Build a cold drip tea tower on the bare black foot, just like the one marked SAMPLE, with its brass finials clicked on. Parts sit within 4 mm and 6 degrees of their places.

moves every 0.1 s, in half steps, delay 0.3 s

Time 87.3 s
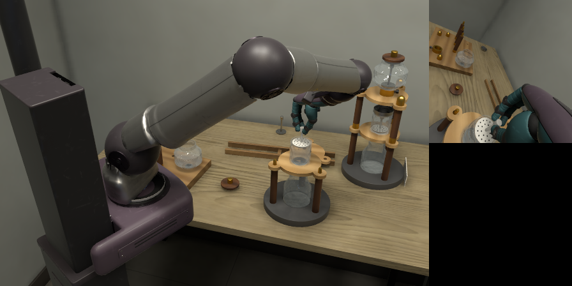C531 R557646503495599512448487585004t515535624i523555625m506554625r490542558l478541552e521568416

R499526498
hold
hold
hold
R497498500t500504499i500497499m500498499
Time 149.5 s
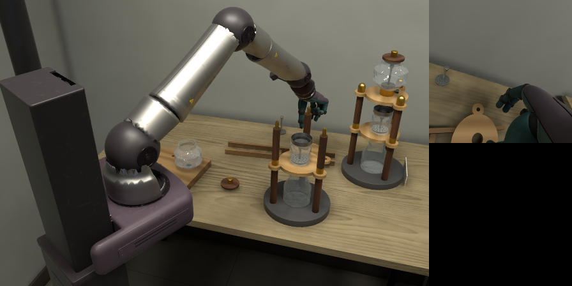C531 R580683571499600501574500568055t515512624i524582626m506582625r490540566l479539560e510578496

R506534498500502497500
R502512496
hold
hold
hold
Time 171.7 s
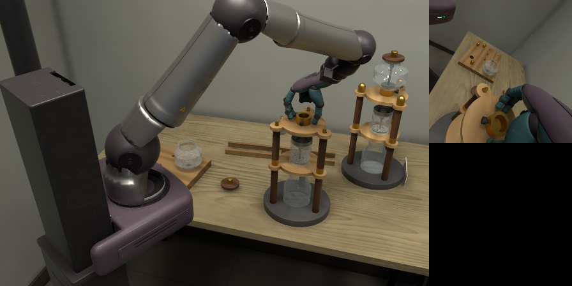C531 R557636503500600501420500560050t515514624i524580625m507580625r490540561l478540555e512553446

R483420517500504500500t500505500
R464434538500508500500t500505500i500495500m500495500
R439458561500514500500m500499500
R416490578501516502500t501508499i499496499m500497499r500501498l501501499
R400516581500520500500t500502500i500498500m500499500r500501500l501500500
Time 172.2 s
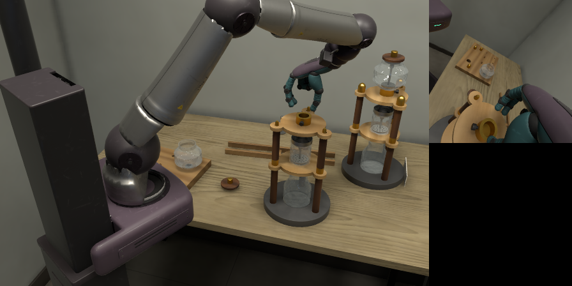C531 R555624505500600501421500561041t515519624i524574626m507574625r490540566l478539559e507549446

R394534576500522500500t500499500i500501500r500500501
R390546565500524500500m500501501l500500501
R387554555502524499500
R387560545502526499500
R385564536503528500500
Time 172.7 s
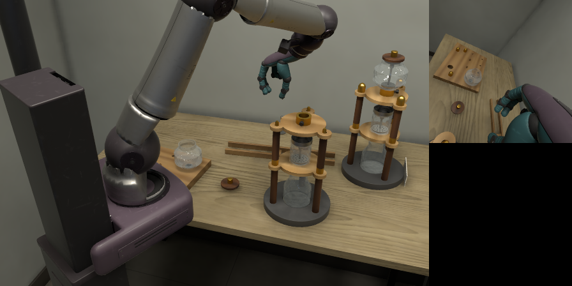C531 R535627522500600500431500572037t515521624i524573625m507573625r490540566l479539559e496543449

R385568528501528502500
R386570520501528502500
R387572511500526500500
R386574504502526499500
R387576496502526499500
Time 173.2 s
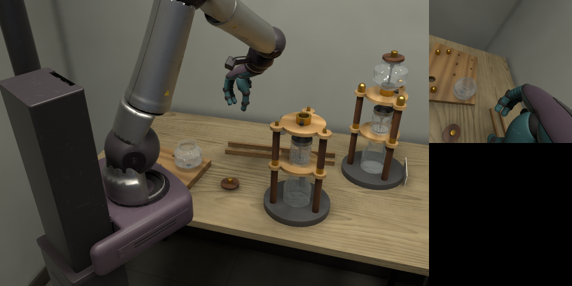C531 R507643531500600500449499586038t515521624i524573625m507574626r490540566l479539560e487538451

R389578489500526500500
R391578482500524500500
R399576475500520500500
R413570468500518500500
R425562466499514498500e676602473
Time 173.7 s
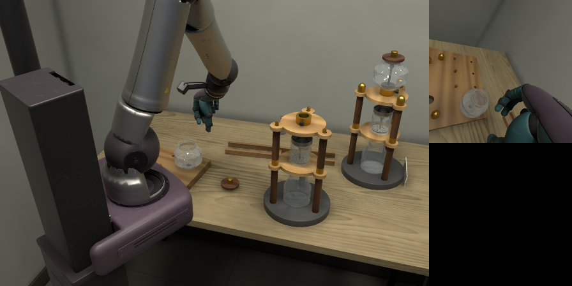C531 R483660530500600500466500594038t515521624i524573625m507574626r490540566l479539560e486538452

R435556469500512500500e679628486
R439558470502510499500e654640512
R452566480e625642534
R471574487e599640540
R489574496e575626537
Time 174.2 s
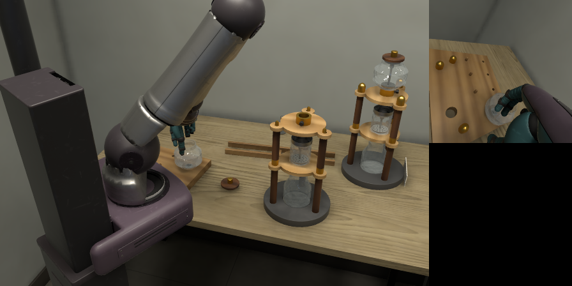C531 R469673524500600499475501597038t515521624i524573625m507574626r490540566l479539560e518559450

R497572497e556610529
R499554498e535578520
R497530497e517542512
R499510498e507514505
Re501502502
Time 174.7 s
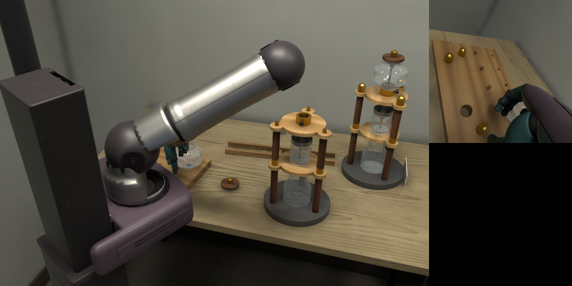C531 R465688523500600500476500597038t515521624i524573625m507574626r490540566l479539560e535585457

hold
hold
R500512497
R499532496
R497548497
R499554498
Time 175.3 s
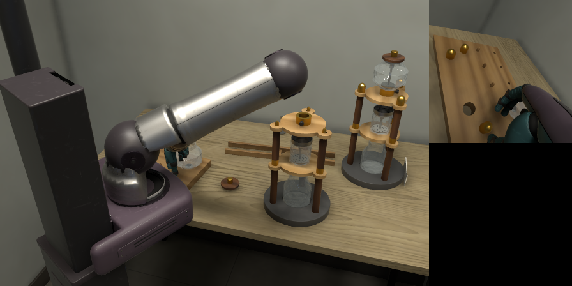C531 R465690523501600500476500597038t515521624i524573625m507574626r490540566l479539560e535588458

R499542498
hold
R499508498
Rt500501500i500499500m500498500
Rt500504500i500495500m500495500
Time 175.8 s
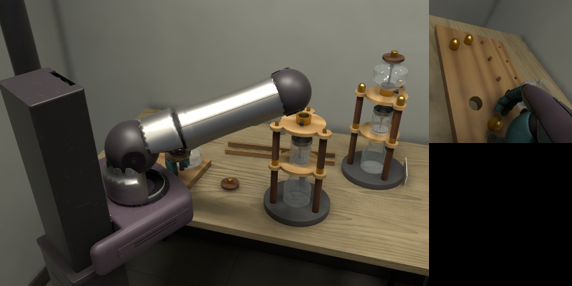C531 R465700523500600500476500597038t515521624i524573625m507574626r490540566l479539560e539599460

Rm500495500
Rt500504500i500495500m500494500
Rt500503500i500495500m500494500
Rt500503500i500495500m500494500
Rt500503500i500495500m500494500
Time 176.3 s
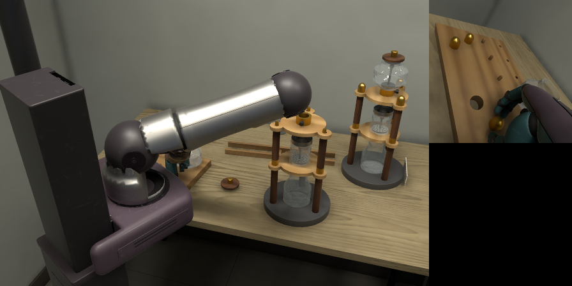C531 R465700523500600500476500597029t515524624i524568625m507568626r490540566l479539560e539600461

Rt500504500i500495500m500494500
Ri500495500m500494499
Rt500499500i500495500m500499499
Rt500502500i500499500m500498499
Rt500508498i499498499m499496498r500500498l500500499
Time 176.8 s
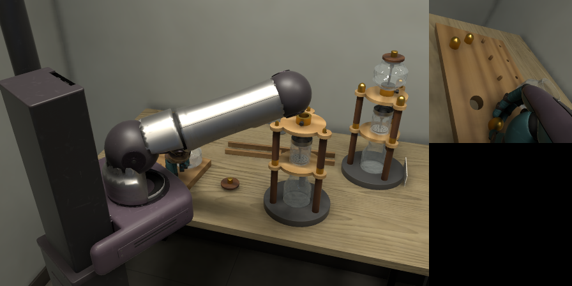C531 R465700523500600500476500597017t516528624i524561626m507560626r490540566l479539560e539600461

Rt501513497i499497498m499494498r500500497l500500497
R499490498t500510498m500495499r500500497l501500497
R499476498t500509498i499496499r500500497
R499462498m500495498r500500497l501501498e493460488
R499456498r500500497l500500498e488452486
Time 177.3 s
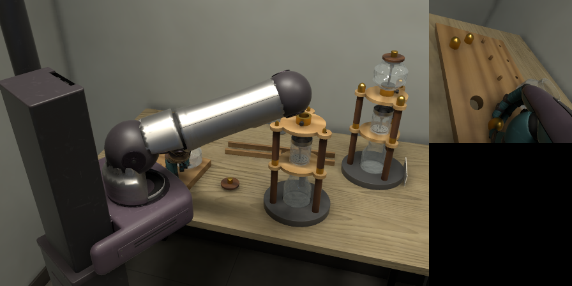C531 R465699523500600500476500597015t516529624i524560625m506559626r490540563l479539557e539599461

R500464497r500500497l500500498e490460488
Rr500500497l500500498e492474494
hold
R499498498r500501498l500501498
hold
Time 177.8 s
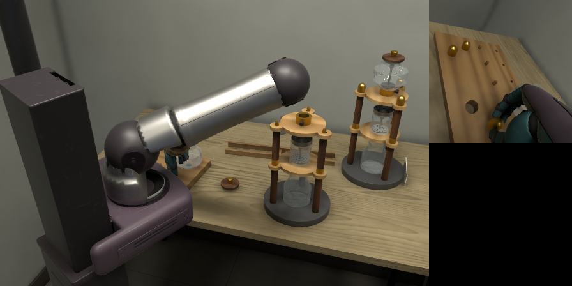C531 R465692522501600500476500597015t516529624i523560625m506559626r490540559l479540554e537591458

hold
R499482498r499501499l500501499
R499456498
R502420499
R500394497t499509498r500501499
R503390497e402340441
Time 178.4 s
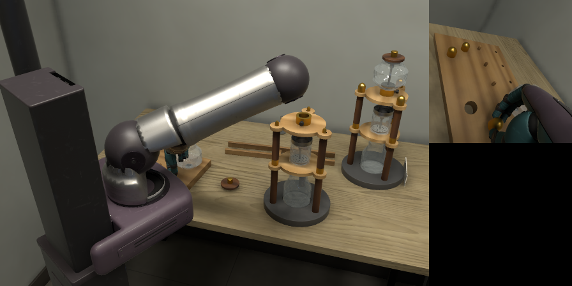C531 R465690523500600500476500597015t516529624i523560625m506559626r490541557l478541552e535587458

R509404498e395362437
R516422497t500511497i500495498m500494497r500501499e383378441
R522430498t500513496i500494498m500493497e348372458
R529438497501500502500e309372477
R538442499e297394495
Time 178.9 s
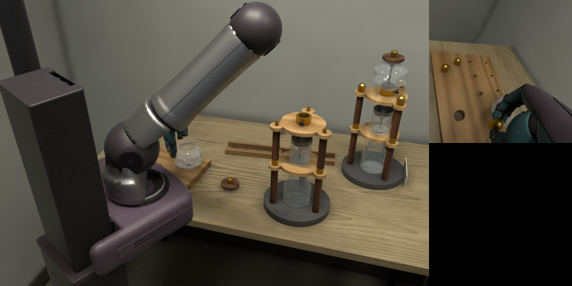C531 R467669522501600500476500597015t515529624i523559625m506559626r490542556l478542551e515555447

R547446500m499493497e318426501
R553446498e355456498
R570438496500498500500
R591432494
R610428494
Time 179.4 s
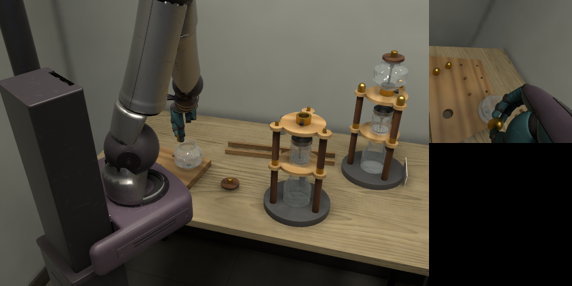C531 R475656522500600501476499597014t515530624i524559625m506559626r490543556l478542551e476534444

R617432493
R620436494
R623440494500498500500
R623444494
R625448494
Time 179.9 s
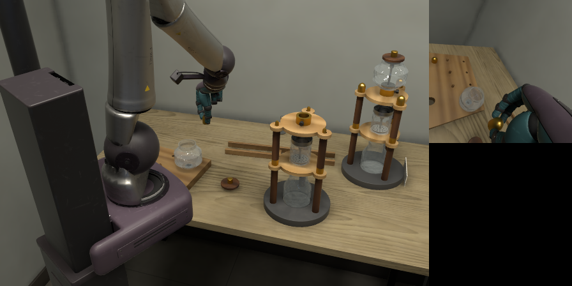C531 R497642522500600501475499597014t515530624i524559625m506559626r490543556l478542551e467533442

R625452494
R628454494t501513496
R628456494502498499500
R630460496
R630464496
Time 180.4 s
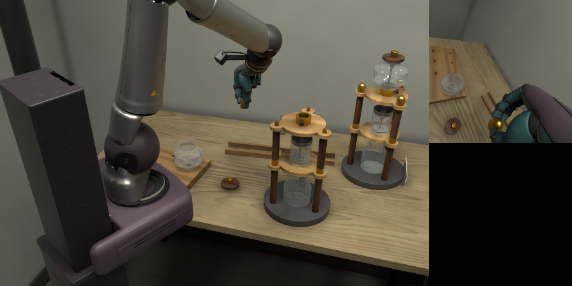C531 R527629521500600501474499597014t515530624i524559625m506559626r490543556l478542551e480536441

R628470497
R621478495
R610490494
R577508496
R546524498
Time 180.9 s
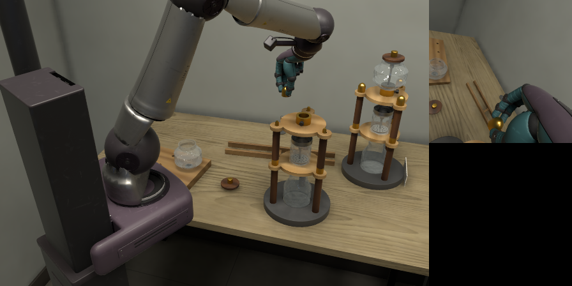C531 R553623521500600502473498596014t515530624i524559625m506559626r490543556l478542551e498543442

R518536500
R504536499
R499526498
hold
hold
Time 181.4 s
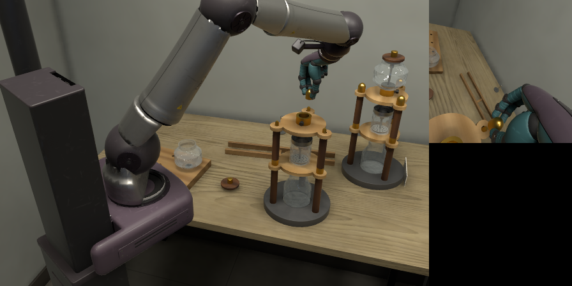C531 R564628520500600502473498596014t515530624i524559625m506559626r490543556l478542551e507549444

hold
R497506500t502513497i498494498
R497514500502498499500
R497520500
R497520500
R499518498t500509498i499496499m500495498
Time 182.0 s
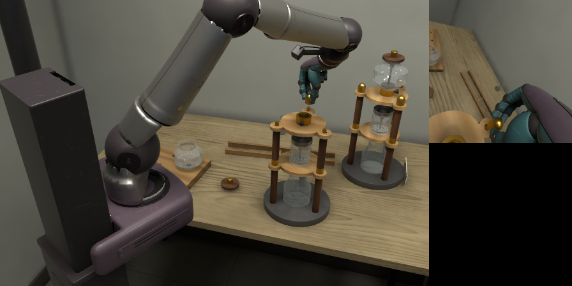C531 R564631520501600502473498596014t516530624i524559625m506559626r490543556l478542551e508550443

R499518498
hold
hold
hold
hold
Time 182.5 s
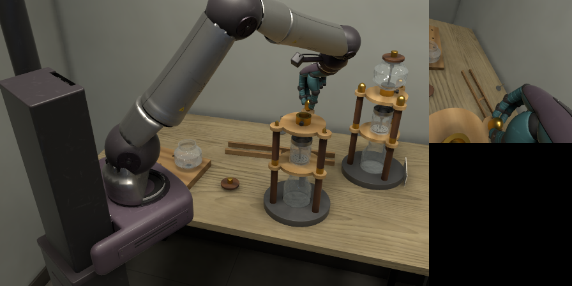C531 R564635520501600502473498596015t516529625i523560626m506559626r490543556l478542551e510551443

Rt500505499i500498499m500498499
Rt500500499i500499500m500499500
Rt500498500i500502500m500502500
Rt500496500i500504500m500504500
Rt500496500i500507500m500509499r500499502l500499502
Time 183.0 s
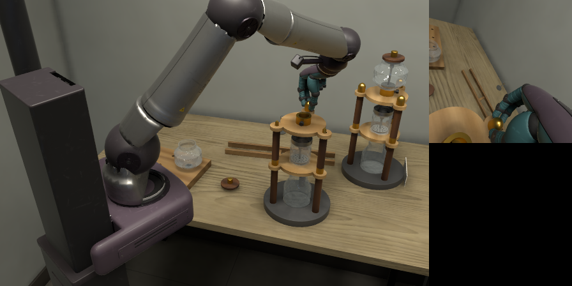C531 R564635520501600502473498596016t516528625i524560625m506559626r490543556l478542551e510551443

Rr500497503l500499504
Rt499501500i500503500m500504500r500498506l500499503
Rr500499504l501499505
R497494497m500499500
R497486497t500502500r500500502l501499504
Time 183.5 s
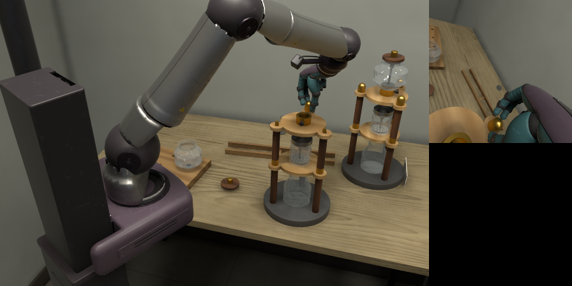C531 R564635520501600502473498596028t515525624i524567626m507568625r490540561l478540555e510551443

R496482495t500506500i500495500m500495500r500500504
R497486497m500495500r500500504
Rt500505500i500494500m500495500
Rt500505500i500494500m500495500
Rt500505500i500494500m500495500
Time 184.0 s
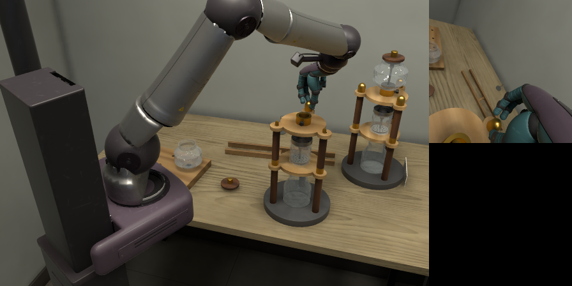C531 R563633520501600502473498596018t515530625i524563626m507564625r490540565l479539559e509550443

Rt500501500i500497500m500497500
Rt501508497i499497498m500498498r500500499l500500499
Rt501515495i499495498m499495497r500500497l500500497
Rt502519493i498493497m499493496
Rr500500497l501500497
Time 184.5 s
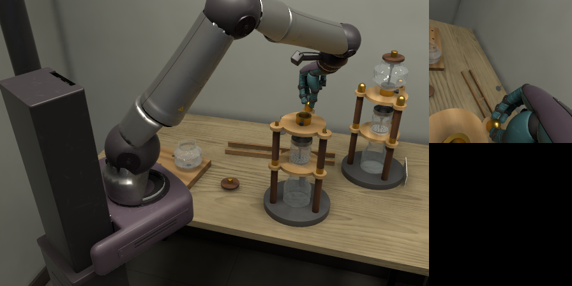C531 R563633520501600502473498596012t515532625i524558625m507560625r490540565l479539559e509550443

R499502498i499491497m500491496r500500497l501501497
R499510498t501516495i499491497r500500497
R499516498r500500497l500500498
R499522498r500500497l500500498
R499524498
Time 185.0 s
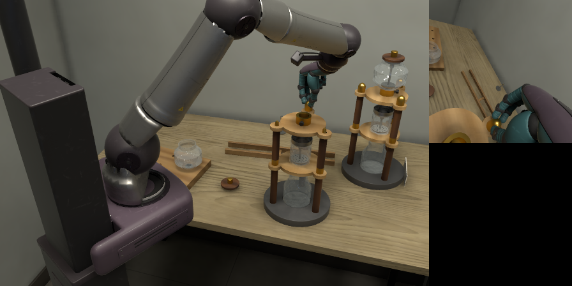C531 R563633520501600503473498596010t515534624i524558625m506560625r490540561l479540555e509550443

hold
Rt502517494r500501498l500501499
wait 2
R497512497t501516495i498493497m499493497r499501499l500501499
R497502497t501515496i498494498
R499494498t501514496m500493498r499502499
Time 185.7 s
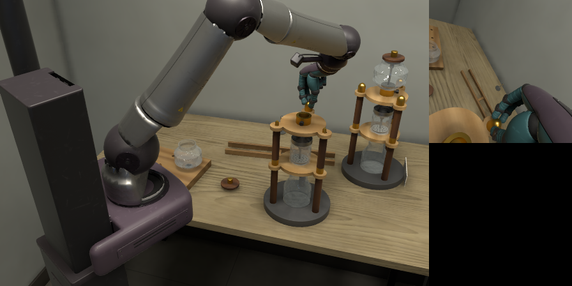C531 R564634520502600503473497596010t515533624i524558625m506560625r491541557l479541552e509550443

R499486498i499494498m500494498
Rt502512496
Rm500493497
Rt501509498
R499500498t500500501i500501501m500498499r500500501l500500501
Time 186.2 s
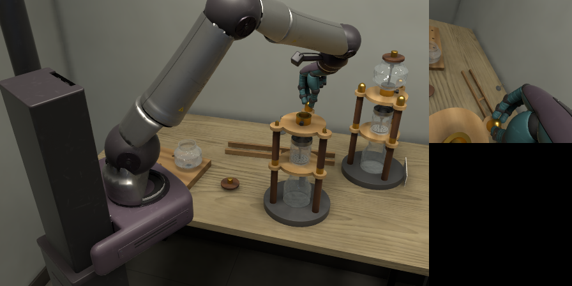C531 R564632520501600502473498596008t515536624i523557625m506560625r490543556l478542551e509550443

Rm500499499r500499502l501499502
Rm500499500
Ri500499499r500500499l500500499
Rt500499499i500500499m500501500
Rt500497499i500503499m500504500
Rt500495500i500506500m500506500
Rt500486502i501512502m500510501r500500503l500500501
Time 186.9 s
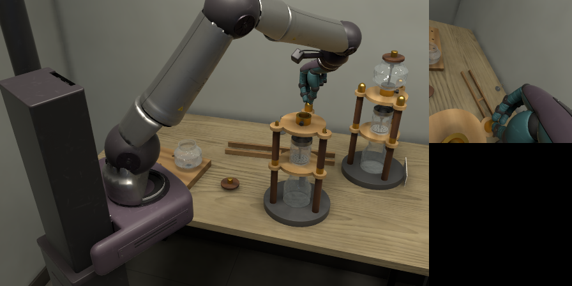C531 R564632520501600502473498596001t516540623i523554624m506557624r490542556l478541551e508550443

Rt499484502i501511502m500508501r500499504l501498505
Rt499489501r500498507l501499504
Rt500497500i500503500m500502500l501498504
Ri500502500m500501500r500499504l501498503
R499494498l501499503
